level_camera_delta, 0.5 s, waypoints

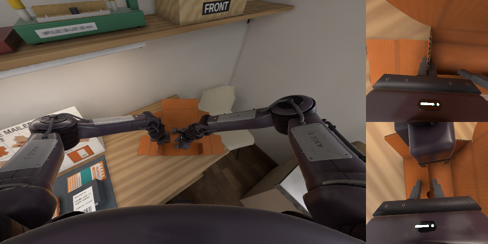R -42 672 363, -51 85 13, 1 -15 99, 29. L -128 691 396, 0 96 29, 100 0 0, 2. Base. Head 0 52. Camera 708, 0 78 62, 100 0 0

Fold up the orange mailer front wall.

R506468469502502492521 L499512495498501500498 B500500500
